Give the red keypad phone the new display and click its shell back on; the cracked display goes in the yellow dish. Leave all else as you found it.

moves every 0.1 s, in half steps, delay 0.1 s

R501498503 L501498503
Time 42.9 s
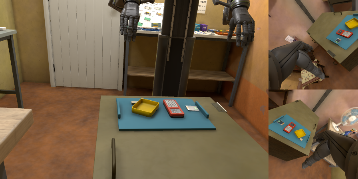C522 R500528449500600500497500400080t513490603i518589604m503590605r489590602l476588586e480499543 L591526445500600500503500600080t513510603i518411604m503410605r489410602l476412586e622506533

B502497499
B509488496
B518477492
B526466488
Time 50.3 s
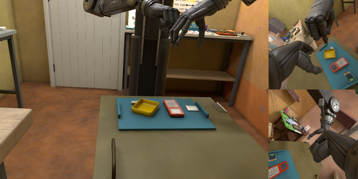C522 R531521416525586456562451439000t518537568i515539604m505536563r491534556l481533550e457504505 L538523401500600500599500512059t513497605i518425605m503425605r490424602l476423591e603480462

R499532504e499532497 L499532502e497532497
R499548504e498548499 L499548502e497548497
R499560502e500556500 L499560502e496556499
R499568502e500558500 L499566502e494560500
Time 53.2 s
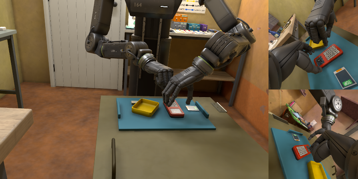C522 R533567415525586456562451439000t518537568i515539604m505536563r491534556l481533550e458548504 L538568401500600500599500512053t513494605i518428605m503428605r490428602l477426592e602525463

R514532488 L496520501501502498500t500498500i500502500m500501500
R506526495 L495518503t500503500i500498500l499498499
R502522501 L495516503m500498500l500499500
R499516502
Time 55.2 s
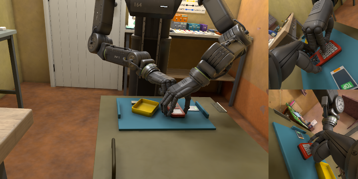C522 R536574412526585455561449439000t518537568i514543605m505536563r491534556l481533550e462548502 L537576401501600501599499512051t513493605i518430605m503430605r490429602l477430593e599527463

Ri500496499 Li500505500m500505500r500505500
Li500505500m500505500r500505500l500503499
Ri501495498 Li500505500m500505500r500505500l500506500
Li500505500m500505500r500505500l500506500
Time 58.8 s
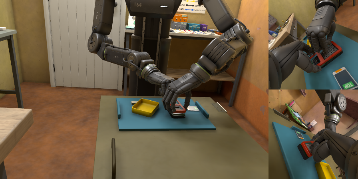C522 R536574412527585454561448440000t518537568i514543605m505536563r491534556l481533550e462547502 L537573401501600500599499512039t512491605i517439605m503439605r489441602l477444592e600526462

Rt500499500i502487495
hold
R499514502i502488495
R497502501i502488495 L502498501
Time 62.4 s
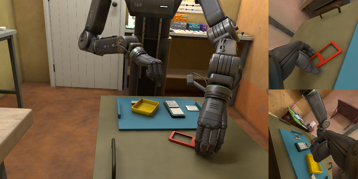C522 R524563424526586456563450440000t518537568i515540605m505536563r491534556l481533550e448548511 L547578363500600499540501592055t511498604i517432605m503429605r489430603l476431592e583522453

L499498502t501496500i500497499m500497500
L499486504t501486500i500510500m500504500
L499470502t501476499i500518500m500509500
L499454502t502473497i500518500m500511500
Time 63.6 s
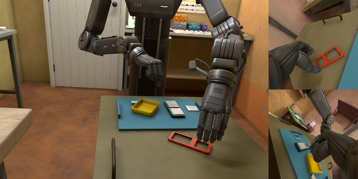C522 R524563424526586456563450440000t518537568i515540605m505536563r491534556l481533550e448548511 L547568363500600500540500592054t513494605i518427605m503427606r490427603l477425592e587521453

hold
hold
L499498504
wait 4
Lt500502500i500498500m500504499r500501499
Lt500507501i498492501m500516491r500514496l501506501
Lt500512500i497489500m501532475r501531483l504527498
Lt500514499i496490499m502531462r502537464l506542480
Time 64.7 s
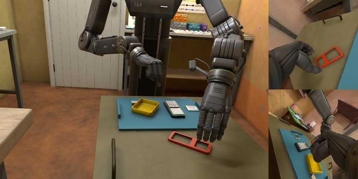C522 R524563424526586456563450440000t518537568i515540605m505536563r491534556l481533550e448548511 L547568363500600500540500592055t513496605i517424606m503433604r490430601l477426592e587521453

Lt500510498i497492498m502519467r501525460l504535464
Lr501510473l501516463
Lm500501493r501501487l500502478
hold
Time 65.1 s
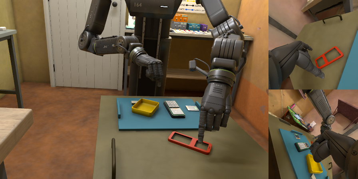C522 R524563424526586456563450440000t518537568i515540605m505536563r491534556l481533550e448548511 L547568363500600500540500592060t513510603i513412604m505463565r491466561l482468560e587521453

L498498506t500498501i500502501m500500499r500500496l501500496
R500500500 L496498520500512500500t500492501i500508501m500500499r500500498
R503500497 L494500534500524500500t500490498i499511497
R506502494 L492502548500538500500t500488494i499511493
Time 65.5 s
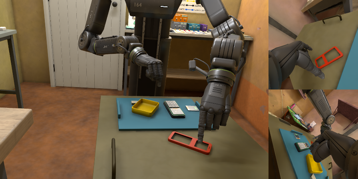C522 R524563424526586456563450440000t518537568i515540605m505536563r491534556l481533550e448548511 L547568364500600500541500591057t513509604i513414605m505463563r492466556l482467551e587521453

R507502492 L489502555500544500500i500512487
R507504490 L487504561499548502500i501510489
R510504488 L485502560499550502500i501510493
R510506486 L485504562499550502500t498505491i500503498
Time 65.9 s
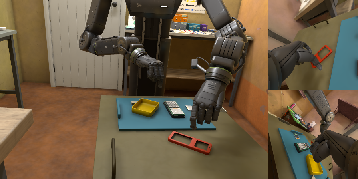C522 R525564422526586456563450440000t518537568i515540605m505536563r491534556l481533550e449548510 L545569371500600499559500581031t514491605i513431594m505463562r492466556l482467550e592523456

R513506485 L485504560499550502500t499500487i500504500
R513508485 L485504562501550503500t500493490i500503500
R514506483 L487504561501552503500t501489494
R511506485 L487504563502552501500t500499500i501503499
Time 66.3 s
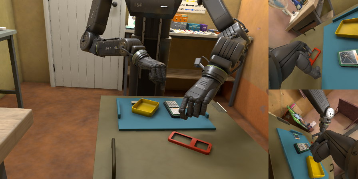C522 R527565420526586456563450440000t518537568i515540605m505536563r491534556l481533550e451548508 L543570380499600499578501563029t513492593i513436592m505463562r492466556l482467550e597525459

R511504485 L487504563500552500500t500495500i501508498m500500498r500500498l500500498
R510506488 L487502561500550500500t500497499i500500501m500501500r499500500l500500499e517498507
R509504490 L485502560499550502500t500494497i500503499m500500499r500500499e513498504
R507504492 L486504559501548503500t500498499i499496501m500500501r500500501l500500501
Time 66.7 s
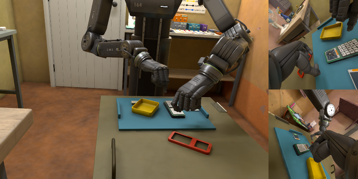C522 R529566417526586456563450440000t518537568i515540605m505536563r491534556l481533550e453547506 L541570389499600499592501539020t513485592i514442590m505463561r492466555l482467549e599525461

R507502492 L487504555501544503500
L491502541502532501500
L495500524500518500500
L496498511
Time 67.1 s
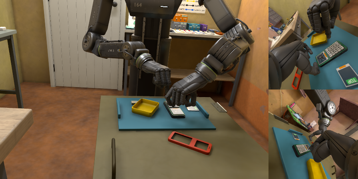C522 R530566416526586456563450440000t518537568i515540605m505536563r491534556l481533550e455547504 L539571398498600500599502517019t513483591i514438591m505463562r492466555l482467550e601525462

hold
hold
hold
R508508494 L500508500
R519516485 L500518500
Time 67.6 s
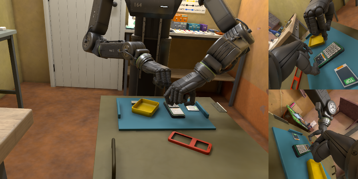C522 R530567416526586456563450440000t518537568i515540605m505536563r491534556l481533550e455547504 L538571399498600500599502513020t513483591i514438591m505463562r492466555l482467550e601525462

R528524477 L500526500500498500500
R533528475500498500500 L500526500
R525528480 L500522500
R516526488 L499516502
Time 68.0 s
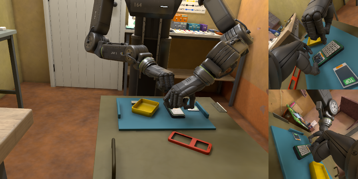C522 R534570413526586456563450440000t518537568i515540605m505536563r491534556l481533550e458547501 L539575398498600500599502514020t513483591i514438591m505463562r492466555l482467550e600526463

R505524497 L499514502
R502522501 L499512502
hold
hold
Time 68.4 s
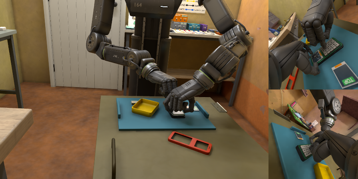C522 R536574411527586456563450441000t518537568i515540605m505536563r491534556l481533550e460547500 L539577398498600500599502514020t513483591i514438591m505463562r492466555l482467550e600527463

R499506502
Lt501500500
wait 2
Ri500498499 Lt501495500i501505500
hold
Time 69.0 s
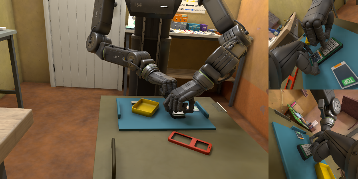C522 R536574411527586456563450441000t518537568i515541605m505536563r491534556l481533550e460547500 L539578398498600500599502514020t514483591i514438591m505463562r492466555l482467550e599527463

hold
Lt500498499
Ri500497499 L499502502t500496498i500505498m500500499r500500499l500500499
Lm500500498r500500498l500500498
Lm500500497
Ri500496499 Lt501495499r500500498l501500498
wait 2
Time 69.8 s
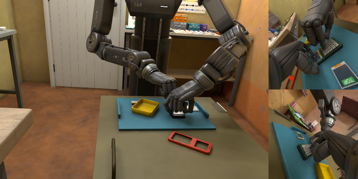C522 R536574411527586456563450441000t518537568i514541605m505536563r491534556l481533550e460547500 L539578398498600500599502514017t514482591i514440591m505463559r492466553l482467548e599527463

L499500502
L499498502
Ri500496499
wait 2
R499508502i500497499 L499496502t501494498i501506498m500500499r500499499l500499499
hold
L500494500t500493498i501508498m500500498r500499498
L498492499
L498490499t501491498i502509497m500500498l500500499
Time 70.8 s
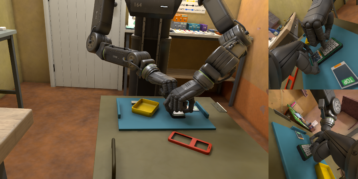C522 R536574411527586456563450441000t518537568i514540605m505536563r491534556l481533550e461547500 L539577399498600500599502514017t514482591i514440592m505463558r492465551l482466547e599527463

L499486502t501490497i502510496r500500499
L499484502t501489496i502511495r500500498l500500498
L499488502
L500492500t501487496i502512495m500499498r500499498
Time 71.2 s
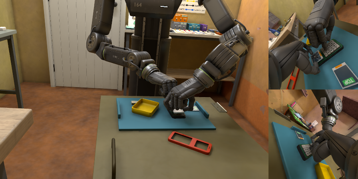C522 R536574411527586456563450441000t518537568i514541605m505536563r491534556l481533550e461547500 L539576399498600500599502514017t514482591i514441592m505463556r492465550l482466545e600527463

hold
Lt501486495i502513494l500499499
hold
Lt501488496i501510496m500500499r499499499l500499499
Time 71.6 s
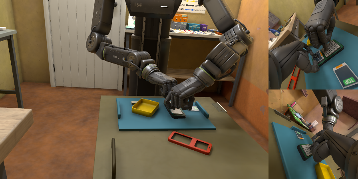C522 R536574411527586456563450441000t518537568i514541605m505536563r491534556l481533550e461547500 L539575398498600500599502514004t515473588i516450588m505462554r492465548l482466544e600526463

Lt501494498
Ri501496499 Lt500507504i499498505m500501508r500502507l501502506
Lt499506504i499499505
Lt499504503i499500504
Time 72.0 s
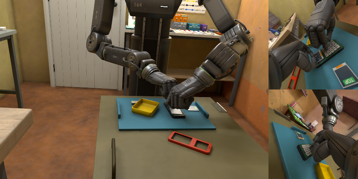C522 R536574411527586456563450441000t518537568i514541605m505536563r491534556l481533550e461547500 L539575398498600500599502514000t515469588i516454589m505464557r492465551l482466546e600526463

R499500502500500500500i500495498 Lt499498501i500503501l500500502
Lt500495500i501504500
Lt500495501i500504500
Lt500496501i500503500
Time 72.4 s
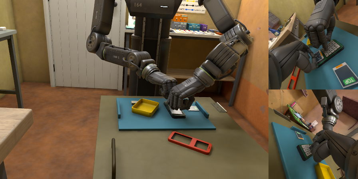C522 R536574411527585456563449441000t518537568i514540605m505537563r491534556l481533550e461547500 L539575398498600500599502514000t514469590i516456592m505464562r492466555l482467550e600526463

Ri501495498 Lt500496500
Lt500499499i500502499
L499496502t501494496i501507496m500500498r500500498l500500499
Ri501495498 L499492502t501497498i501504497
L499480502t500503499i500497499
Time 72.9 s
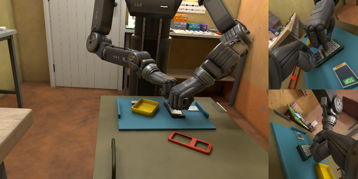C522 R536574411527585456563449441000t518537568i515539604m505536563r491534556l481533550e461547500 L539575398498600500599502514000t514466590i516458592m505463561r492466554l482467549e600526463

L497472501t499512500i498486500m500500501r500500501
L497476501t499515500i497481500m500500502r500500502l500500501
Lt500514502
Lt500509501
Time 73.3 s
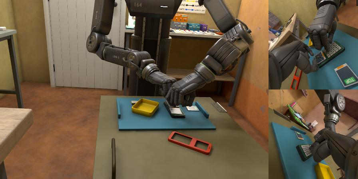C522 R536574411527585456563449441000t518537568i515539604m505536563r491534556l481533550e461547500 L539572398498600500599502514011t514478590i514443592m505464562r492466555l482467549e601526462

Lt500504500i500497500
Li500499500
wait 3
R499502502
Ri500496499
hold
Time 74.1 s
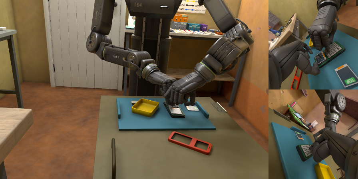C522 R536574411527585456563449441000t518537568i515539604m505536563r491534556l481533550e461547500 L538571398498600500599502514020t514483590i514438591m505463562r492466555l482467550e601525462

Ri500498499
hold
hold
Ri499502500 L495510511501508498500
L490520520499516496500
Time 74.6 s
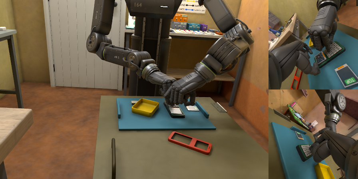C522 R536574411527585456563449441000t518537567i515537604m505536563r491534556l481533550e461547500 L538571398498600500599502514020t514483590i514438591m505463562r492466555l482467550e601525462

L490526520
Ri499502501 L491526514
Ri499501500 L495524509501504498500
L498522506
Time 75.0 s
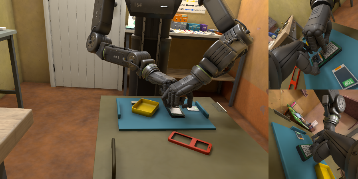C522 R536574411527585456563449441000t518537568i515538604m505536563r491534556l481533550e461547500 L537575401500600500600500508020t514483590i514438591m505463562r492466555l482467550e600526462

Ri499501500 L499516504
hold
hold
hold
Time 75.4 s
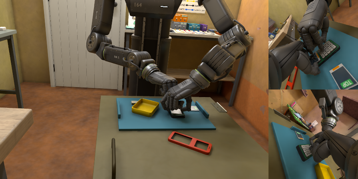C522 R536574411527586456563449441000t518537568i515538604m505536563r491534556l481533550e461547500 L537578401500600500600500507020t514483590i514438591m505463562r492466555l482467550e599527463

hold
Lt501495500i501505500
Ri499502501
hold
Lt500498499i500502499
Ri499502501 Lt500496498i500504498m500500498r500500498l500500499
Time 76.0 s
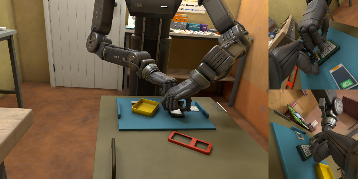C522 R536574411527585456563449441000t518537568i515539604m505536563r491534556l481533550e461547500 L537578401500600500600500507018t514482591i514440592m505463562r492466555l482467550e599527463

Ri499502501 Lm500500497l501500498
Lt501495499i501505499r500500497
Lt501494499i501505499m500500497l501500498
Li501506498m500500497r500500498l500500498
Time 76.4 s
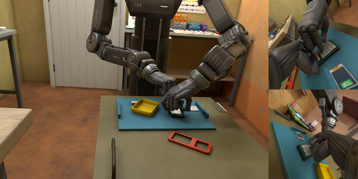C522 R536574411527586456563450441000t518537568i514540605m505536563r491534556l481533550e461547500 L537578401500600500600500507017t514482590i514440591m505463559r492466553l483467548e599527463

Ri499502501 Lt501493498i501507497r500500498l500500498
hold
Lt501491497i501508497m500500498r500500498l500499498
hold
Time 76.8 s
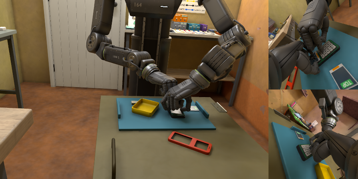C522 R536574411527586456563450441000t518537568i514541605m505537563r491534556l481533550e461547500 L537578401500600500600500507017t514482591i514441591m505463557r492466551l482467546e599527463

Ri499500500
Lt501490497i501508498m500500498r500499498l500499498
L499498502
Ri499501500 L499496502
hold
Lm500499499r499499499
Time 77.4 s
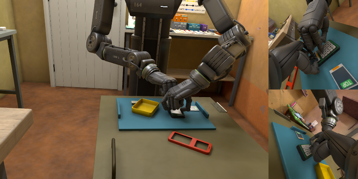C522 R536574411527586456563450441000t518537568i514540605m505536563r491534556l481533550e461547500 L537578401500600500600500507017t514482591i514441591m505463554r492466548l482465543e599527463

L500494500
Ri499503501 L500492500
L497490501
L497488501
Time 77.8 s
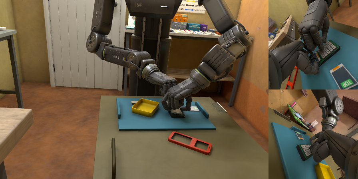C522 R536574411527586456563450441000t518537568i514540605m505536563r491534556l481533550e461547500 L537577401500600500600500507017t514482591i514441591m505462553r491465547l482465543e599527463

Ri499501500 L499488502
L499490502
hold
hold
